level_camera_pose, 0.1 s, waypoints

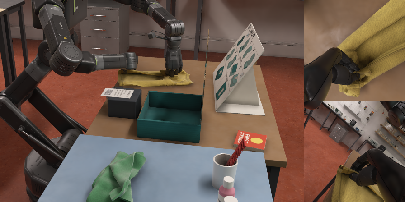R -106 670 1741, -2 86 51, -3 -51 86, 0, tips 15 41 124, 21 55 125, 4 54 125, -13 50 122, -28 53 110. L 95 663 1728, -2 79 62, -4 -62 79, 0, tips 15 -37 125, 21 -52 126, 4 -51 126, -13 -49 122, -28 -51 109. Base. Camera 1468, 1 43 90, 100 -3 0
R473667685498586551497449586000t500500500i500500500m500500500r500500500l500500500 L524666682498579562496438579000t500500500i500500500m500500500r500500500l500500500 B500500500

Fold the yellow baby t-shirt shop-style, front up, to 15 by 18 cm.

R473667685498587549497451587020t500487500i500510500m500511500r500513500l500513500 L524666682497579561496439579019t500509499i500487499m500485500r500486501l500486500 B500501500
